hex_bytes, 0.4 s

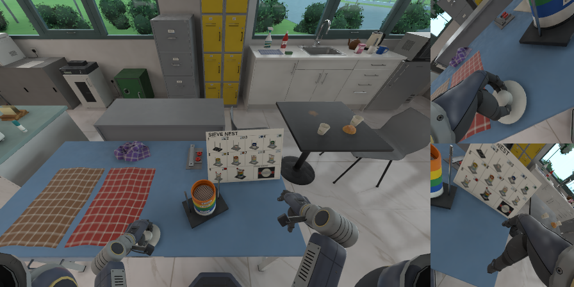R 268 613 239, -1 100 0, 0 0 100, 96, tips 15 -12 123, 21 102 125, 4 107 125, -12 107 122, -28 105 102. L -301 780 204, 0 100 0, 0 0 -100, 33, tips 15 -21 124, 24 -68 125, 6 -70 125, -10 -40 60, -21 -40 55. Base. Head 0 45. Camera 1605, 0 71 71, 100 0 0

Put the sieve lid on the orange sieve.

8008008008008008000008008008008008008008008008008008008008008008008007F87E0800800800D018007E67F57F48187FC8008008008017F57E37FA7EE7D9800800800800800
